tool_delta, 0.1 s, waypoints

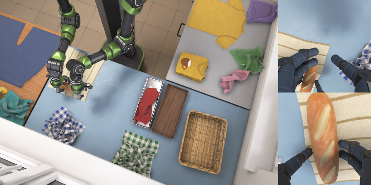R -510 1216 336, 0 100 0, 39 0 92, 50, tips 0 -32 145, 12 35 147, -12 34 146. L -351 1126 269, -3 100 -8, -15 -8 -98, 25, tips 0 22 145, 12 -20 147, -12 -20 147. Base. Camera 1268, 1 97 23, 100 -1 0

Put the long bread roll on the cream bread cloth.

R496563502499500500485t500507499i500494499m500494499 L499500501500500500500t500500500i500500500m500501499 B500501500
